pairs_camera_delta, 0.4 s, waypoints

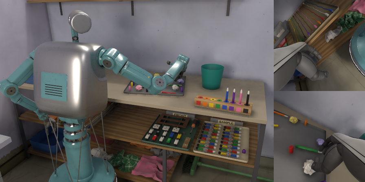R 283 -74 1814, -22 84 49, 46 -35 82, 11, tips 18 28 107, 18 65 108, 6 44 74. L -637 308 1893, -6 99 15, -40 11 -91, 46, tips 15 -16 124, 21 -77 125, 4 -77 125. Base. Camera 1456, -4 -92 -38

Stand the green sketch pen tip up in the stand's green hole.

R: position x=+1 y=-1 z=+50 rotation rx=-4.7 ry=-10.5 rz=-16.9 grip=+1 thumb thumb_x=+0 thumb_y=+0 thumb_z=+0 index index_x=+0 index_y=+0 index_z=+0 middle middle_x=+0 middle_y=+0 middle_z=+0 | L: position x=+0 y=+0 z=+0 grip=+1 thumb thumb_x=+0 thumb_y=+0 thumb_z=+0 index index_x=+0 index_y=+0 index_z=+0 middle middle_x=+0 middle_y=+0 middle_z=+0 | base forward=+0 left=+0 turn_left=+0.0
